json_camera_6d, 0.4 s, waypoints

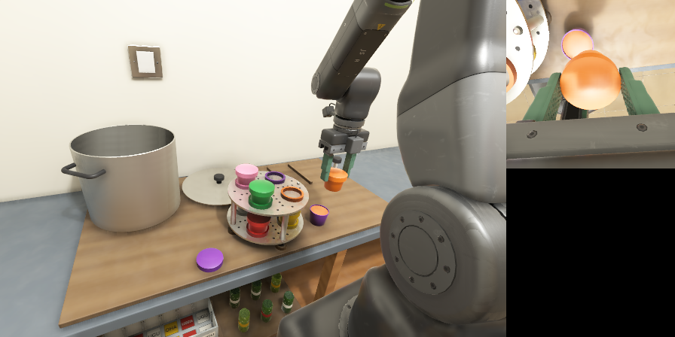R 216 15 630, -6 89 45, 92 -12 36, 58. Base. Camera 451, 7 -89 -45
{"arm": {"position": [0.216, 0.015, 0.630], "rotation": [-0.377, -0.441, 0.815, 0.924, -0.122, 0.362], "gripper": 0.058}, "base": [0.000, 0.000, 0.000]}

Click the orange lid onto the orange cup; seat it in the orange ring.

{"arm": {"position": [0.127, 0.002, 0.584], "rotation": [-0.378, -0.441, 0.814, 0.924, -0.116, 0.365], "gripper": 0.045}, "base": [0.000, 0.000, 0.000]}
